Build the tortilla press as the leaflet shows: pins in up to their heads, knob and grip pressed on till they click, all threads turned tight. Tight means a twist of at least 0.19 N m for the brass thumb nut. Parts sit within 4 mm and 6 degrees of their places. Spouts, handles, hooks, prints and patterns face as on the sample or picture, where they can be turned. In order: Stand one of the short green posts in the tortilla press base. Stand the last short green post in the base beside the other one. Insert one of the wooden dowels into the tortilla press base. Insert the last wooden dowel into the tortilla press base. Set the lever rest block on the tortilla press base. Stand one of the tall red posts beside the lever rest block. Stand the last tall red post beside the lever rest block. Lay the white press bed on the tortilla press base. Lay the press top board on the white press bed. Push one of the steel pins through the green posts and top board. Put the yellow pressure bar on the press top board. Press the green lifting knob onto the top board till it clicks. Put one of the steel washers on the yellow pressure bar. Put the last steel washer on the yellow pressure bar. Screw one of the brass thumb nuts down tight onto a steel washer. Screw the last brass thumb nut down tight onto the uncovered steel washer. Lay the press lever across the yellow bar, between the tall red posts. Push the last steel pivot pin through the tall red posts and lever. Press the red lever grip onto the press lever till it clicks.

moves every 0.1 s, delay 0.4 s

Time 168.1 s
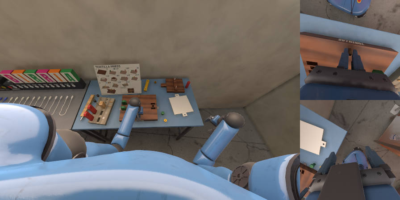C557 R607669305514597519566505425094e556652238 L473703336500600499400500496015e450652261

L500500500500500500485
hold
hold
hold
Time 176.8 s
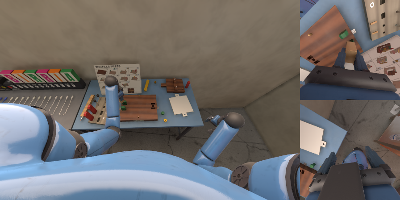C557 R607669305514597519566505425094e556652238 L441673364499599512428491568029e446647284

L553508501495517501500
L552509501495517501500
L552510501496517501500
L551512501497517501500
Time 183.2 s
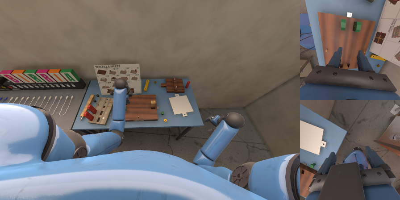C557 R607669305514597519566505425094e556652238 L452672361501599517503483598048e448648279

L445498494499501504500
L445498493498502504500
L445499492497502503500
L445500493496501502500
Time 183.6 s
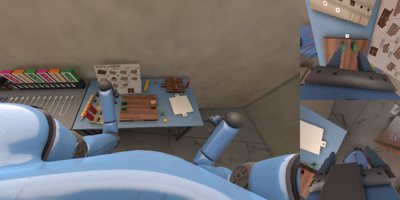C557 R607669305514597519566505425094e556652238 L428670358497598520507480598048e443649277

L446502493496501501500
L447505493495502500500
L450508493494502499500
L461514493492501496500
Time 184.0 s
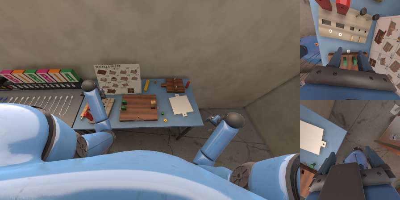C557 R607669305514597519566505425094e556652238 L403669355494598517510484598048e436647279

L474517494490501494500
L487511496
L497503499498500499500
hold
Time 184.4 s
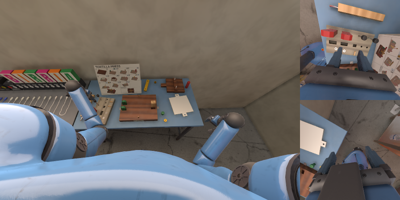C557 R607669305514597519566505425094e556652238 L380672352495599509513491599048e425643285

L501499500
L500501500
L501510500
L502519500500499501500
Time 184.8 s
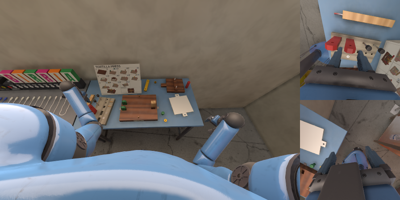C557 R607669304514597519566505425094e556652238 L372677350501600500513500599048e419640289

L501522500
L501520500
L501515499
L500510499
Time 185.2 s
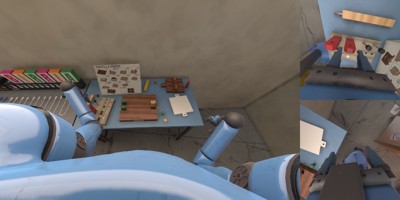C557 R607669305514597519566505425094e556652238 L373678350501600500513500599048e419640289

L499505500
L500501500
hold
L500500500500500500460
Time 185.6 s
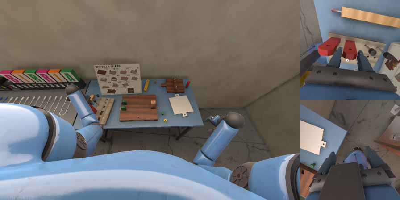C557 R607669305514597519566505425094e556652238 L373687350500600500512500599048e421641287

L500500500500500500460
L500499500500500500460
hold
L500499500500500500490
L500499500500500500490
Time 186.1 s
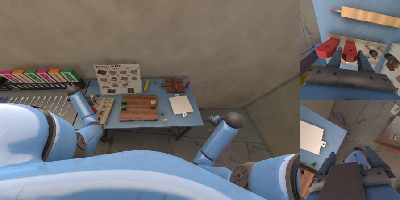C557 R607669305514597519566505425094e556652238 L373689350500600500512500599048e421641287

L500500500500500500490
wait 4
L500482499
L501467500
L506469503502497501500
L512479505504493502500
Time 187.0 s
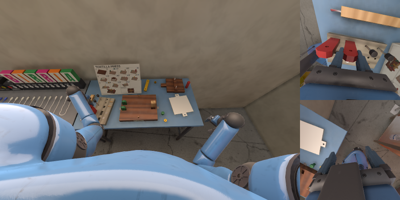C557 R607669305514597519566505425094e556652238 L373688350500600500512500599039e421641287

L514483506505492503500
L517483508505492503500
L528484513506488501500
L540485518507484500500
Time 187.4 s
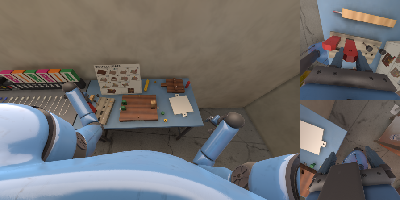C557 R607669305514597519566505425094e556652238 L374678350499600501510499599039e421641288

L546487520507483499500
L548489521506483498500
L548491521505483497500
L549493520505483496500
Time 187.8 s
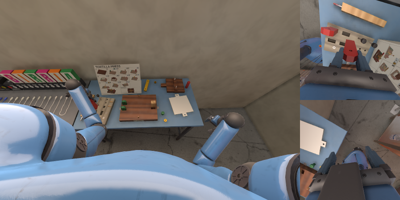C557 R607669305514597519566505425094e556652238 L383671355495599509495490599039e426643287

L548495519504483494500
L549496517502483494500
L550497516501483494500
L550497516501483494500
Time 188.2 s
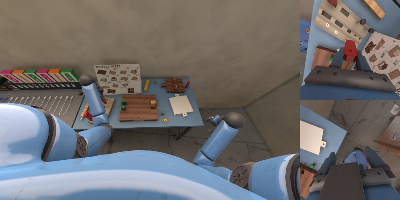C557 R607669305514597519566505425094e556652238 L404666364493598517469482593039e434644287

L550498515500483493500
L551499513499483493500
L552501510498483494500
L552502508497482495500
